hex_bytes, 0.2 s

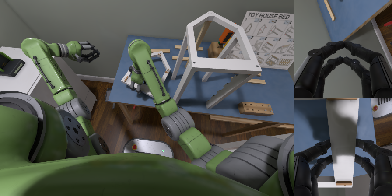R -41 570 354, -5 100 3, -45 1 -89, 37, tips 19 -26 145, 18 27 146, -18 27 145, -18 -26 146. L -292 486 525, 60 57 56, -42 82 -39, 0, tips 18 9 146, 18 -4 147, -18 -6 146, -18 7 146. Base. Camera 638, 0 90 44, 100 0 0

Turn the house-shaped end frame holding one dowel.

9438B58A17E784C5BED29800800800800800800800800800800800800800800800800800800FFF800800800800800800800800800800800800800800800
